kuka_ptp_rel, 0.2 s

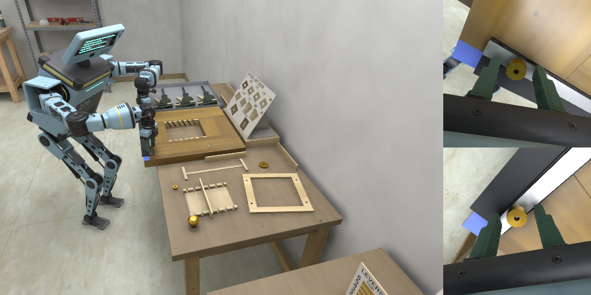R joints 115 33 -83 77 85 -93 -134, 607 -220 874, -1 0 -100, 4 100 0, 44. L joints 118 37 -89 123 88 -91 136, 406 125 876, 0 0 -100, 76 -65 0, 44. Torso joints 361. Base. Camera 1255 -1382 1712, -18 82 -54, 97 24 4

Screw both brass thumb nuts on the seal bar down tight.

R: PTP_REL {A1 0.74, A2 0.43, A3 -1.11, A4 0.19, A5 0.99, A6 0.97, A7 -23.53}
R: GRIP(4.1)
L: PTP_REL {A1 -0.35, A2 -0.30, A3 0.59, A4 -0.16, A5 -0.07, A6 -0.66, A7 22.21}
L: GRIP(4.1)
